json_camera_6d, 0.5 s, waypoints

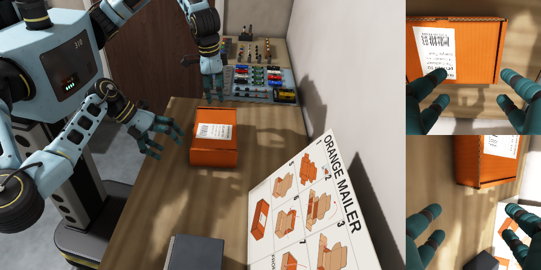R -98 27 755, 69 58 43, 72 -49 -50, 74, tips 19 -45 131, 19 45 131, -19 45 131, -19 -45 131. L 42 -140 856, 16 75 64, 9 -65 75, 63, tips 19 40 131, 19 -39 131, -19 -39 131, -19 39 131. Base. Camera 634, 0 -75 -66
{"right": {"position": [-0.098, 0.027, 0.755], "rotation": [0.083, -0.654, 0.752, 0.715, -0.486, -0.502], "gripper": 0.074, "thumb": [0.019, -0.045, 0.131], "index": [0.019, 0.045, 0.131], "middle": [-0.019, 0.045, 0.131], "ring": [-0.019, -0.045, 0.131]}, "left": {"position": [0.042, -0.140, 0.856], "rotation": [-0.983, 0.068, 0.172, 0.086, -0.654, 0.752], "gripper": 0.063, "thumb": [0.019, 0.040, 0.131], "index": [0.019, -0.039, 0.131], "middle": [-0.019, -0.039, 0.131], "ring": [-0.019, 0.039, 0.131]}, "base": [0.000, 0.000, 0.000]}

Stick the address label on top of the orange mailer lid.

{"right": {"position": [-0.098, 0.028, 0.754], "rotation": [0.084, -0.654, 0.752, 0.716, -0.486, -0.502], "gripper": 0.075, "thumb": [0.019, -0.046, 0.131], "index": [0.019, 0.046, 0.131], "middle": [-0.019, 0.045, 0.131], "ring": [-0.019, -0.045, 0.130]}, "left": {"position": [0.030, -0.159, 0.872], "rotation": [-0.984, 0.061, 0.165, 0.085, -0.659, 0.747], "gripper": 0.080, "thumb": [0.019, 0.048, 0.131], "index": [0.019, -0.048, 0.131], "middle": [-0.019, -0.048, 0.131], "ring": [-0.019, 0.048, 0.131]}, "base": [0.000, 0.000, 0.000]}
